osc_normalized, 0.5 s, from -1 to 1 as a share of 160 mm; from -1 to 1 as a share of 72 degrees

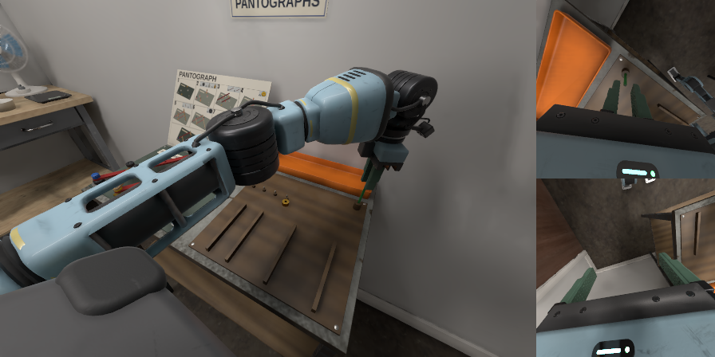R 384 -198 228, 0 0 -100, 0 100 0, 110. L 662 55 98, 0 0 -100, -87 -49 0, 20. Base. Head 34 39. Camera 210 48 412, 64 44 -63, 56 -83 0

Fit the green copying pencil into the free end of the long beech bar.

[0.000, 0.000, 0.000, 0.000, 0.000, 0.000, -1.00, -0.003, 0.007, -0.213, 0.000, 0.000, 0.000, 0.63, 0.000, 0.000, 0.000, 0.000, 0.000]
